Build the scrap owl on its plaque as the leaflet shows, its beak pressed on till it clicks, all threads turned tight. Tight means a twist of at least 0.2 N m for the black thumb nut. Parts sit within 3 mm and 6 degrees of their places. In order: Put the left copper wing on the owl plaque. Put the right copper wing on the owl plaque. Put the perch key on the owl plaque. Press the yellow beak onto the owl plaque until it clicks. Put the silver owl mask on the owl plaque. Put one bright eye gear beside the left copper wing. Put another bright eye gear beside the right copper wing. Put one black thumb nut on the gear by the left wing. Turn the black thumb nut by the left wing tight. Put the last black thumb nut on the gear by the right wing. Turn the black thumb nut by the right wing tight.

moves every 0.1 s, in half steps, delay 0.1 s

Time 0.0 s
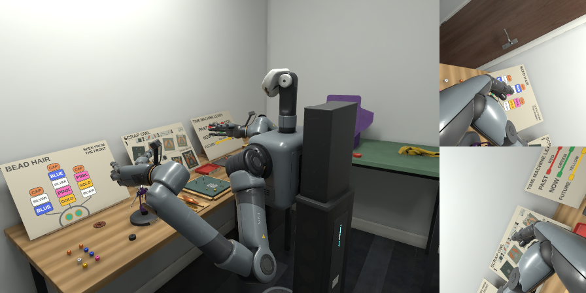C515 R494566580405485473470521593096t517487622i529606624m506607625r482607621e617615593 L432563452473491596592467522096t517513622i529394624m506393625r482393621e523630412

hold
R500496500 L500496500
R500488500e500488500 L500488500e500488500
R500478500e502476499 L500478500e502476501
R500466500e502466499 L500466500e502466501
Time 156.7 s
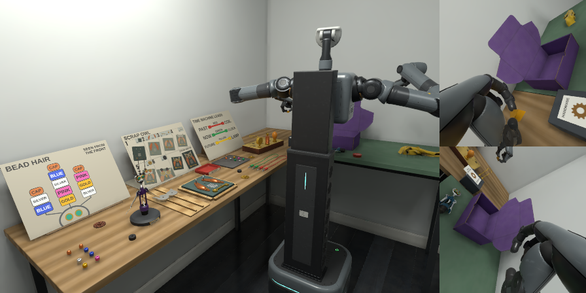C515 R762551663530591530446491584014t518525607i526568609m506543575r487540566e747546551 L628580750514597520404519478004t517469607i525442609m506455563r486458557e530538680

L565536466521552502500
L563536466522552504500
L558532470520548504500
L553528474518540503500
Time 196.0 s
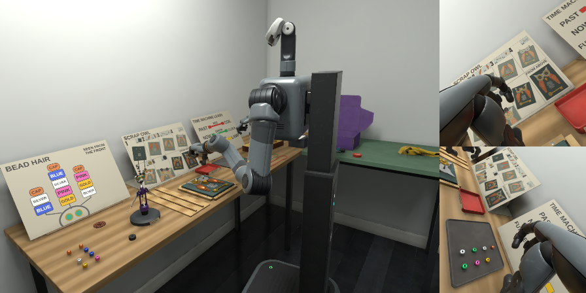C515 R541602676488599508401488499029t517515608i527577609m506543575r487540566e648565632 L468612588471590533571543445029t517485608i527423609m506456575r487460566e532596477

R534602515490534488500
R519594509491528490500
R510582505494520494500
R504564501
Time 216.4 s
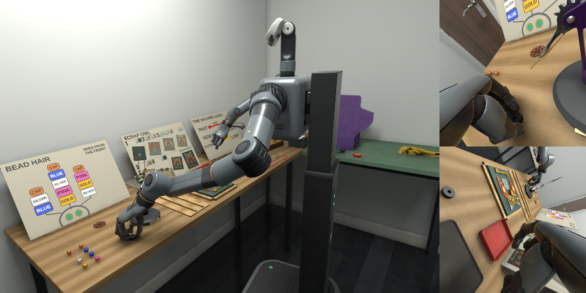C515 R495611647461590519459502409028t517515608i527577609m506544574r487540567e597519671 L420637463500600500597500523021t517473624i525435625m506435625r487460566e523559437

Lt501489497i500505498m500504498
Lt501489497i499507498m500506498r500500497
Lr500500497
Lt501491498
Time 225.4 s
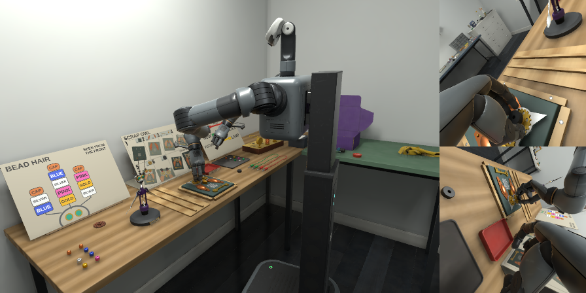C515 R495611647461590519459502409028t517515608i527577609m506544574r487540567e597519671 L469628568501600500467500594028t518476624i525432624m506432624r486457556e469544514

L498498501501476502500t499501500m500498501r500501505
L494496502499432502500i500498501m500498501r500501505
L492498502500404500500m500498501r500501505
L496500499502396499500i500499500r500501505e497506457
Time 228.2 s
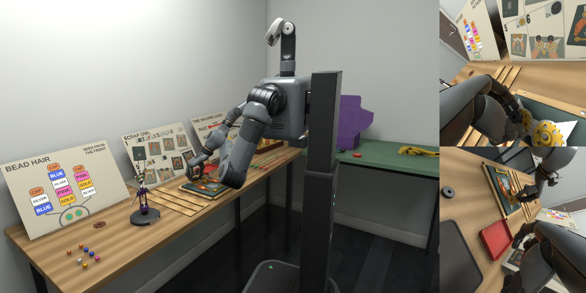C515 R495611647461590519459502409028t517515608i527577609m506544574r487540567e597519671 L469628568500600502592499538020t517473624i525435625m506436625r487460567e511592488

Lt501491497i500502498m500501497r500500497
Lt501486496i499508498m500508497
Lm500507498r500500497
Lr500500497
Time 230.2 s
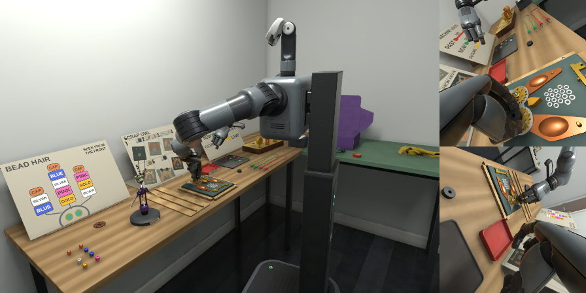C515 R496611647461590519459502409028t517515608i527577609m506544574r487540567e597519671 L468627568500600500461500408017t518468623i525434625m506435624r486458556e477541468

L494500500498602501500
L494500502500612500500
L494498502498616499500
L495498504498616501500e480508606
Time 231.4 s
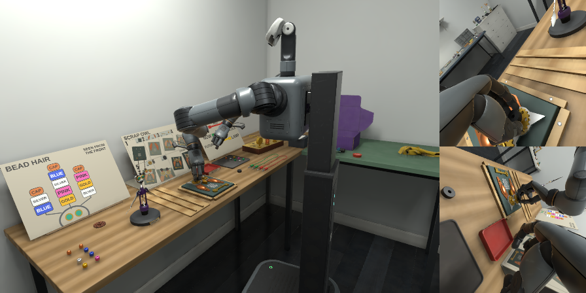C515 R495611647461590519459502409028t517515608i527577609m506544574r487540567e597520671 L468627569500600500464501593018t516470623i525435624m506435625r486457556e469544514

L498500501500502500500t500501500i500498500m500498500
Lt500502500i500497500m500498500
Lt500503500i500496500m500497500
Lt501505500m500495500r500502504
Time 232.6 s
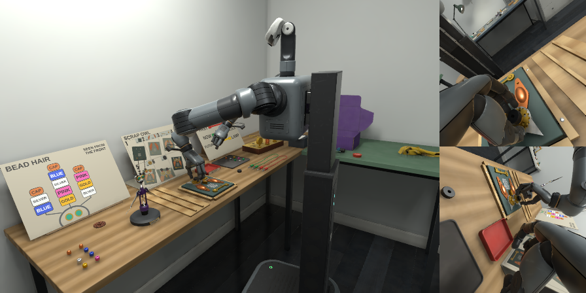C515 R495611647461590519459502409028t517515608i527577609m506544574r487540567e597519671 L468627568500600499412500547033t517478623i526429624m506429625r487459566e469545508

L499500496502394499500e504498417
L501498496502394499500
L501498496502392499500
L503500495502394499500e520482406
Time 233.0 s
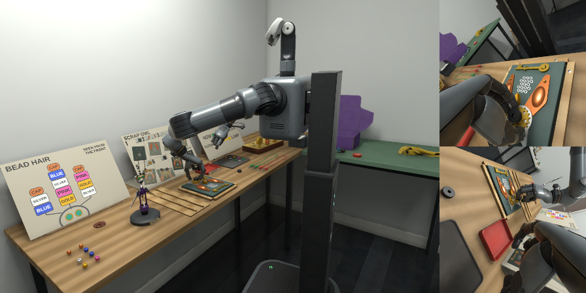C515 R495611647461590519459502409028t517515608i527577609m506544574r487540567e597519671 L467627568499600499405499469033t517478623i526429624m506429625r487459566e470545491

L503500497504398499500
L503502497504404499500
L503502497502412499500
L504502499502420499500
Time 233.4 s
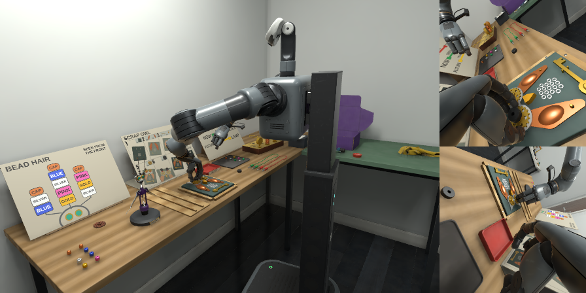C515 R495611646461590519459502409028t517515608i527577609m506544574r487540567e597520671 L467628567500600499453499412033t517478623i526429624m506429625r487459566e474541473

L504502501502426501500e534522452
L507500502502428501500e548558450
L507500502504426501500
L504500501502422501500
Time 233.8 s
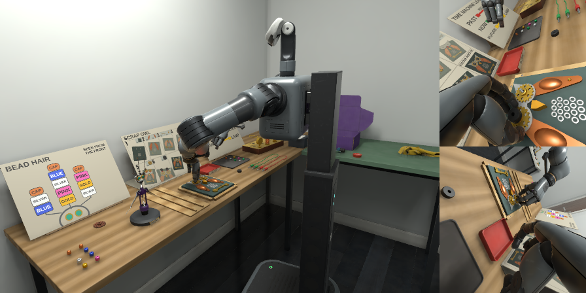C515 R495611647461590519459502409028t517515608i527577609m506544574r487540567e597519671 L468628567501600499508499400033t517478623i526429624m506429625r487459566e481545463

L503498503502414501500e569602487
L501498504502402501500
L501500502501394502500
L501498502501392502500
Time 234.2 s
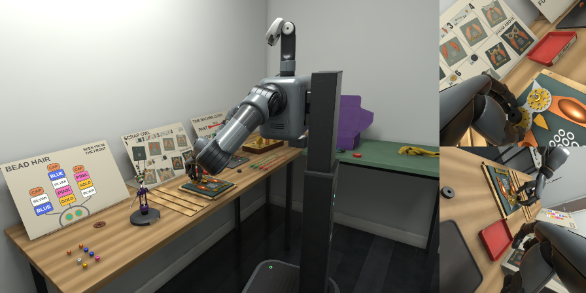C515 R495611647461590519459502409028t517515608i527577609m506544574r487540567e597519671 L469628567502600500569499428033t517478623i526429624m506429625r487459566e495566460

L501498502501392502500e547592580
L501498504499394502500
L502498506498394501500t500496500i500505500m500506500
L501496504498392501500t500490500i499510500m500511500e536554621
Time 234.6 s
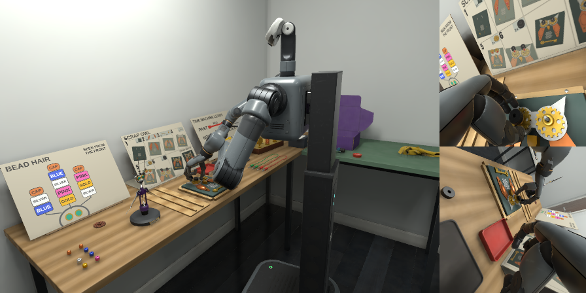C515 R495611647461590519459502409028t517515608i527577609m506544574r487540567e597520671 L469628568501600501600499501033t517478623i526429624m506429625r487459566e506586475

L503498503498418501500t500489500i499511500m500511500
L503498503498462501500t500491501i500505500m500505500
L502500501498490501500t501501500i500501500m500502499
L502500499t502496498i500503498m500505497r500500499
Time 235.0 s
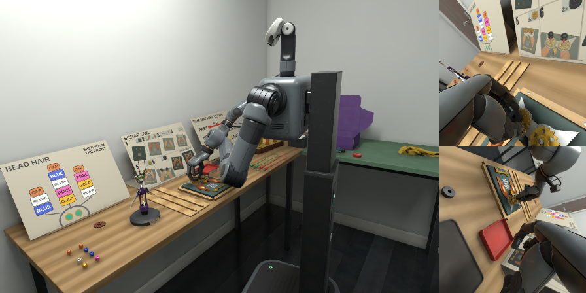C515 R495611647461590519459502409028t517515608i527577609m506544574r487540567e597520671 L469628568500600501588500547019t516471624i525435625m506436626r487459566e513594493

Lt502491496i500506497m500507496r500500497
L501500502498526501500t501489497
L500500500498574501500t501489497i499508498m500507497r500500497e470470421
L501500498499606502500i499507499m500507498r500500497
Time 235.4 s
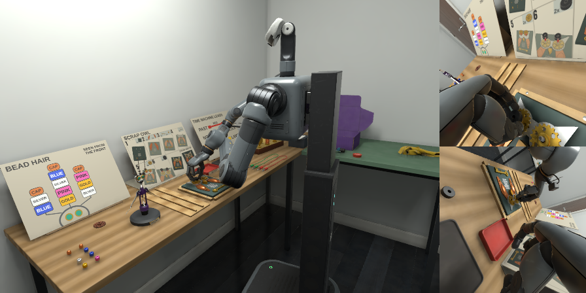C515 R495611647461590519459502409028t517515608i527577609m506544574r487540567e597520671 L469628568500600499594500533018t517471623i525436624m506437624r487459564e512593492

L501500498501614502500e456430382
L501500498500616500500m500506498r500500497
L501502498499616498500t500489497r500500497
L501502498499616498500e444394433
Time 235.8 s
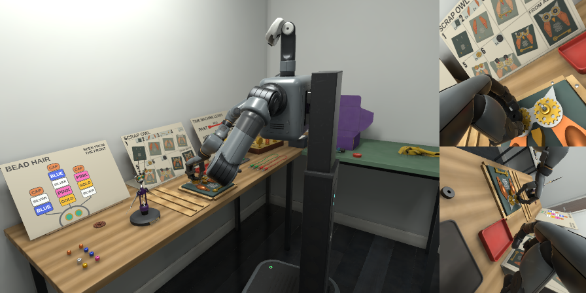C515 R495611646461590519459502409028t517515608i527577609m506544574r487540567e597519671 L468628568499600499586500449017t518471623i525436625m506437624r487459560e502579468

L501502496500616500500r500499498
L501504496500604500500
L499504496499584498500
L498502494499574498500r500499499
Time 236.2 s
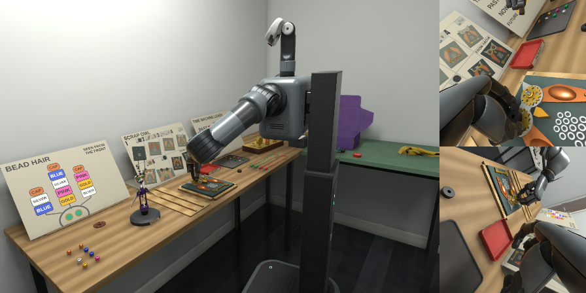C515 R495611647461590519459502409028t517515608i527577609m506544574r487540567e597520671 L468628568499600500521500402017t517470623i525436625m506437625r487458558e489556459

L496502495499570498500
L494502495498570499500
L494502495498570499500
L495502497498574499500
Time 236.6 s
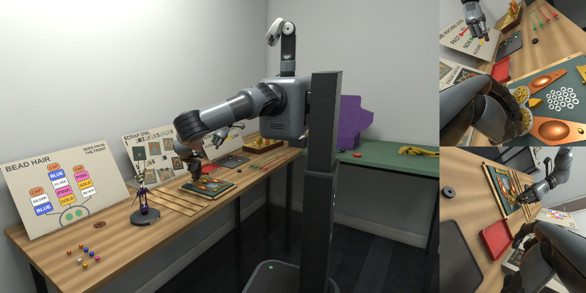C515 R496611647461590519459502409028t517515608i527577609m506544574r487540567e597519671 L468628568499600501468500405017t517470623i525435625m506437625r487458557e477541467

L495500497498592501500
L496500499498608501500
L494500500498614499500t499491498r500499499
L494500502496616499500
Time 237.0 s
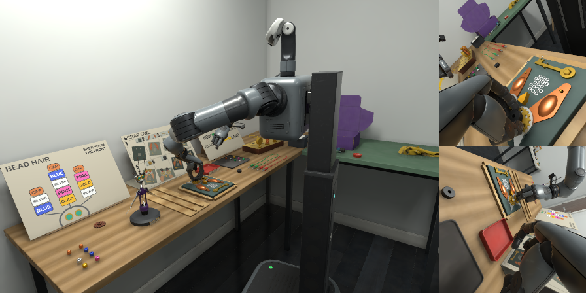C515 R495611647461590519459502409028t517515608i527577609m506544574r487540567e597519671 L468627568500600501414501450017t517470623i525435625m506436625r486458557e472544480

L496500501496616501500e484506605
L496500501497616503500
L497500503497618503500
L497500503496616501500e500494577
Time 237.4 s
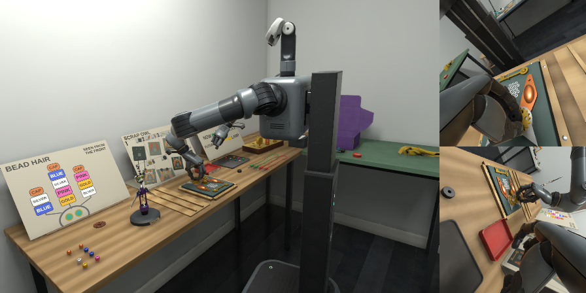C515 R495611647461590519459502409028t517515608i527577609m506544574r487540567e597519671 L468627568501600501406500534018t516470623i525436625m506436625r486457556e469547501

L499500502496616501500
L499500502499610502500t501493498i500506498m500506498
L499500502499570502500t500497499i500502499m500502499
L499500502499528502500t500501500i500499500m500499500
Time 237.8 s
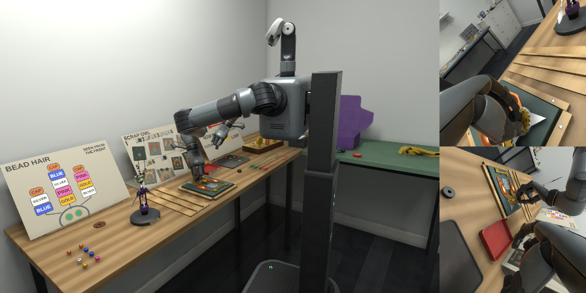C515 R495611647461590519459502409028t517515608i527577609m506544574r487540567e597520671 L468627569501600500461500592018t516471623i525436625m506437625r486457556e469545513

Lt500501500i500498500m500498500
Lt500502500i500498500m500498500
Lt500502500i500498500m500498500
Lt500506500i501494500m500494500r500501502
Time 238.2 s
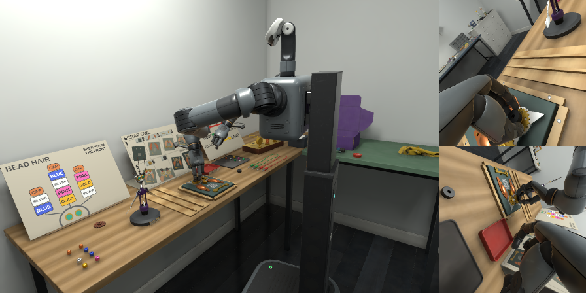C515 R495611647461590519459502409028t517515608i527577609m506544574r487540567e597520671 L468628569500600500466500594022t516472623i525433625m506434625r486457556e469545514

Lm500493499r500502505
Li500496500r500503506
L500500500500494500500t501502500i500499500m500499500r500502507
L499500498500456500500r500501505e500500492
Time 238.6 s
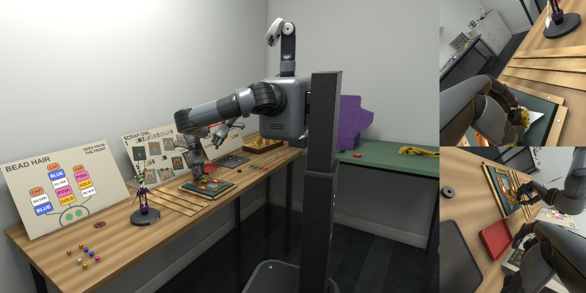C515 R495611647461590519459502409028t517515608i527577609m506544574r487540567e597520671 L468628569500600500466500594033t516477623i526428625m506427624r487459561e469545514

L499500496500416500500r500500504
L496500495502398499500
L496500495502394499500e498506444
L499498496501392498500r500500501
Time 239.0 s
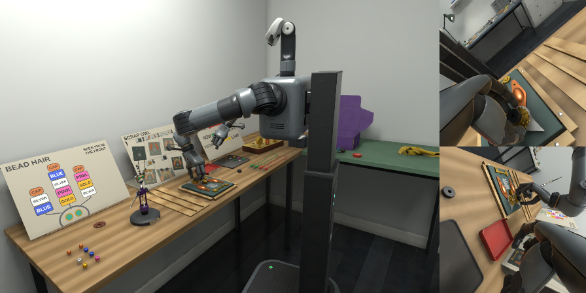C515 R495611647461590519459502409028t517515608i527577609m506544574r487540567e597519671 L467628569500600500417500557033t517478623i526428625m506428625r487460566e469546509

L499498496501392498500
L501500496502394499500e507496412
L501500496502394499500
L501500496502392499500
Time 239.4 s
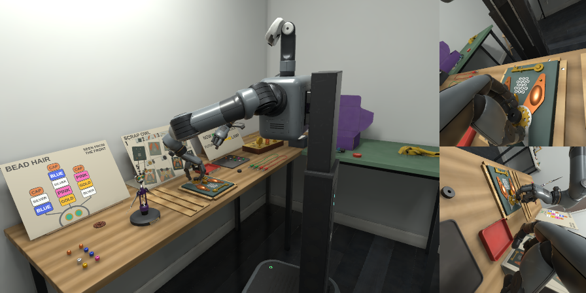C515 R495611647461590519459502409028t517515608i527577609m506544574r487540567e597519671 L467627568500600499402500479033t517478623i526428625m506428625r487460567e470546493

L503500495502394499500e522478408
L503500497504402499500
L503502497502408499500
L504502499502416499500
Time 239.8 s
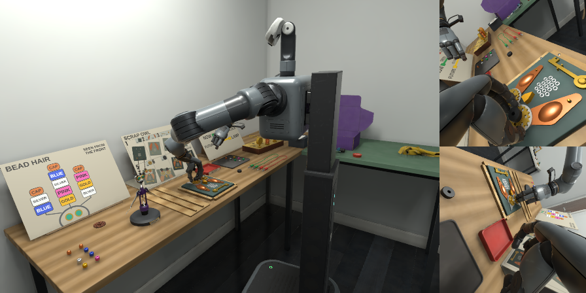C515 R495611646461590519459502409028t517515608i527577609m506544574r487540567e596519671 L467628567500600499445499416033t517478623i526428625m506428625r487460567e474542474

L504500501504424501500e531508449
L506502500504428501500i500501500e543542449
L509500502502428499500e557574454
L507498502502422501500e567592465
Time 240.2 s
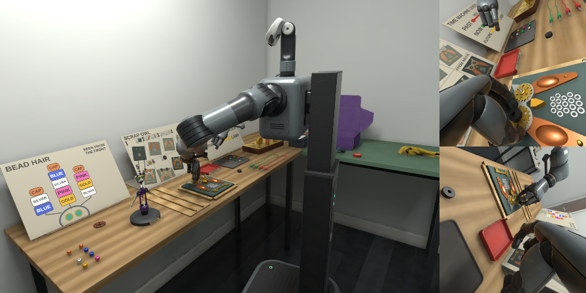C515 R495611647461590519459502409028t517515608i527577609m506544574r487540567e597520671 L468628567501600499500499400033t517478623i526428625m506428625r487460567e481545463

L502500501502416501500
L501500504502408501500
L501498504501398502500
L501496502501394502500
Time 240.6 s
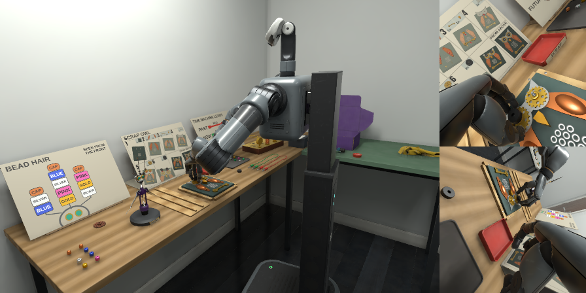C515 R495611647461590519459502409028t517515608i527577609m506544574r487540567e597519671 L468628567501600500561499421033t517478623i526429625m506428625r487460567e495565459

L501498502501392502500e553594572
L501498504499392502500
L499498504499392502500t500498500i500503500m500503500
L499498504499394502500t500493501i499509500m500509500e537556616
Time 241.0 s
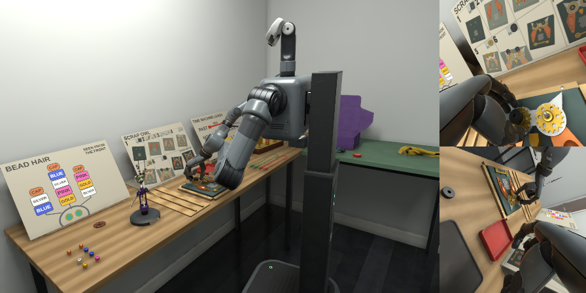C515 R495611646461590519459502409028t517515608i527577609m506544574r487540567e597520671 L469628568501600501600499491033t517478623i526429625m506428625r487460567e507586473

L501498504498402501500t500489501i499512500m500512500
L503498503498438501500t500489500i499506500m500505500
L502498501t500500499i500501500m500503500
Lt501496498i500504498m500503498r500500499
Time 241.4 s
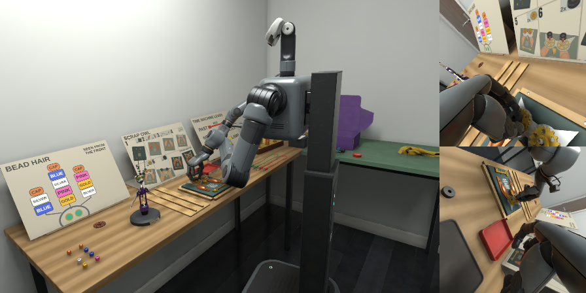C515 R495611647461590519459502409028t517515608i527577609m506544574r487540567e597519671 L469628568500600500589500547019t516471624i525436626m506435626r487460567e515595494

Lt502491497i499508497m500507497r500500497
L502500499500508500500t502486496i499509497m500508496
L502498499500546500500m500507497r500500497e479484446
L502498499500590500500r500500497
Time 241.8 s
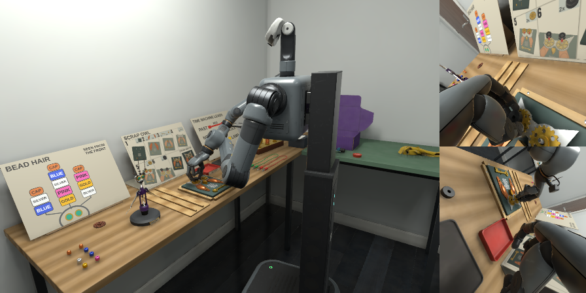C515 R495611647461590519459502409028t517515608i527577609m506544574r487540567e597519671 L469628568500600500592500540018t517471623i525437625m506437624r487460564e515595494

L501498498500610500500t501488497r500500497
L501500496500614500500r500500497e455426384
L501500496500616500500m500506498r500500497
L501500496500616500500
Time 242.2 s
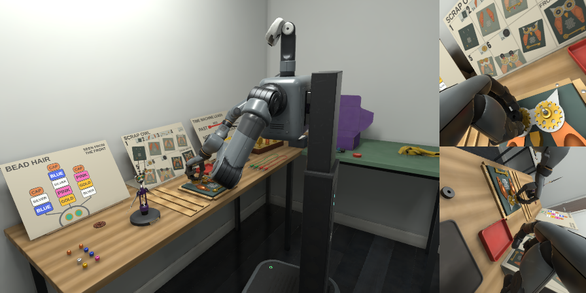C515 R495611646461590519459502409028t517515608i527577609m506544574r487540567e597520671 L468628568500600499591500459017t518471623i525436625m506437624r487460561e505584471

L501502496500616500500r500499497e435388442
L501502496499612498500
L498502494499598498500
L496502495501584498500
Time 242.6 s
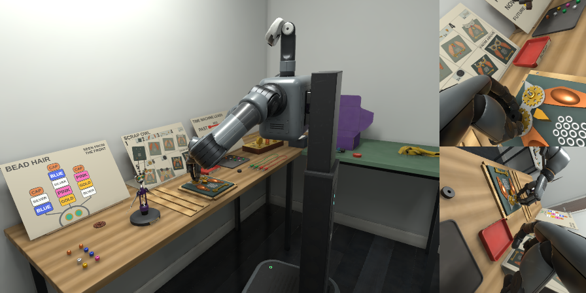C515 R495611647461590519459502409028t517515608i527577609m506544574r487540567e597520671 L468628568500600499529499404017t517470623i525436625m506437625r487459557e491560459

L496502495499576498500m500507497r500499499
L494502495498574501500
L494500495498576499500
L493500496498580499500
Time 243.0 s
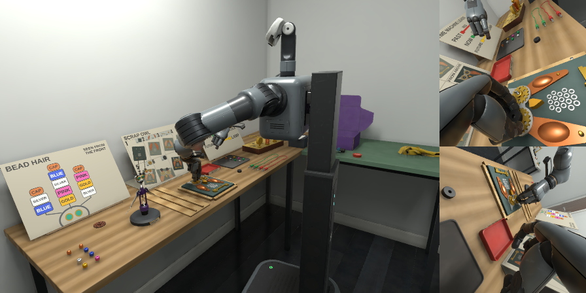C515 R496611647461590519459502409028t517515608i527577609m506544574r487540567e597520671 L468628568499600500471500404017t518470623i525436625m506437625r487458556e479543466

L493500498498594499500
L494498500498608499500
L494498500498614499500t500490497i499511497r500499500
L494498502498616501500
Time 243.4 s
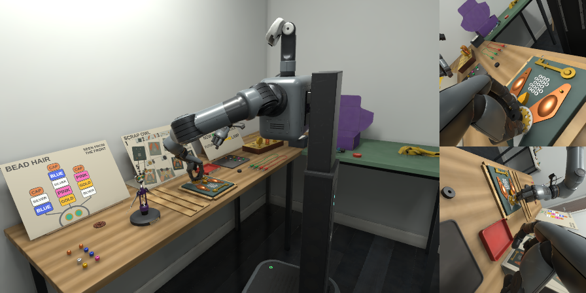C515 R495611647461590519459502409028t517515608i527577609m506544574r487540567e597520671 L468628568500600500414500449017t518469623i525435625m506436625r486458556e473546480

L494498502498616501500
L494498502496616501500e490500599
L496500501497616503500
L497500503497616503500
